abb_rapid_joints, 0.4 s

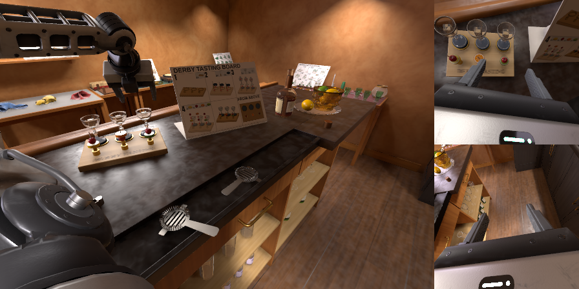R joints 112 64 -91 120 62 -64 -124, 530 -233 247, 84 12 -53, 14 -99 0, 76. L joints 35 126 -37 102 -93 66 59, 310 653 218, 29 54 -79, 88 -48 0, 80. Torso joints 485. Base. Head 48 30. Camera 100 67 383, 58 64 -50, 74 -67 0
T_ROB_R: MoveAbsJ [112.4,64.3,-91.3,119.6,62.4,-64.1,-124.4], vmax, fine, tool0;
T_ROB_R: g_MoveTo 76.4;
T_ROB_L: MoveAbsJ [35.3,125.5,-36.8,101.6,-93.5,65.9,58.6], vmax, fine, tool0;
T_ROB_L: g_MoveTo 80.4;
Set_torso [485.0];
Set_base [0.0,0.0,0.0];
Set_head [47.9,29.9];

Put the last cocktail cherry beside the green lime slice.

T_ROB_L: MoveAbsJ [35.4,125.9,-36.1,101.7,-92.8,66.5,58.4], vmax, fine, tool0;
Set_base [-0.2,0.0,0.0];
Set_head [47.8,30.0];
